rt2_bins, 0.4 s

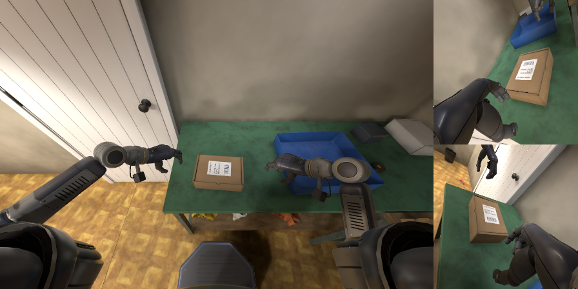R 386 -233 182, 12 13 -98, 63 76 17, 38, tips 15 10 124, 15 83 125, 6 44 75, -10 40 66, -21 39 59. L 434 189 174, 8 -12 -99, -63 76 -14, 50, tips 15 -14 124, 24 -79 125, 6 -80 125, -10 -40 66, -22 -39 60. Base. Head 0 50. Camera 109 1 703, 64 0 -77, 0 -100 0

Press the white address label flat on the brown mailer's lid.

0 128 128 128 128 128 128 153 128 128 128 128 128 128 128 128 128 128 128 128 128 128 128 143 60 116 136 135 194 133 128 128 129 128 129 128 128 130 128 128 128 129 128 128 129 128 128 128 128 128
